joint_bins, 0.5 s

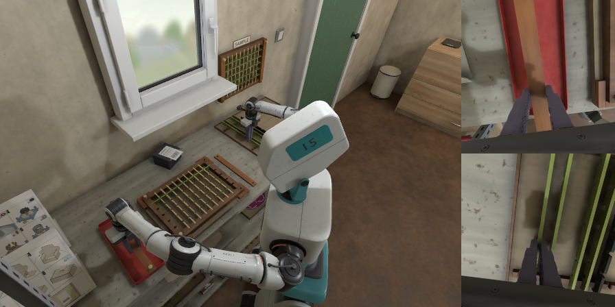R joints 74 92 -80 75 -88 84 12, 339 -660 32, 0 0 -100, -49 -87 0, 5. L joints 109 16 -126 48 -56 81 -6, 620 208 111, 0 0 -100, -50 -87 0, 29. Torso joints 314. Base. Camera 136 623 1147, 17 -70 -69, -96 -26 2

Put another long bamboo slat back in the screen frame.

139 134 149 150 122 159 130 1 128 128 128 128 128 128 128 1 128 128 128 128
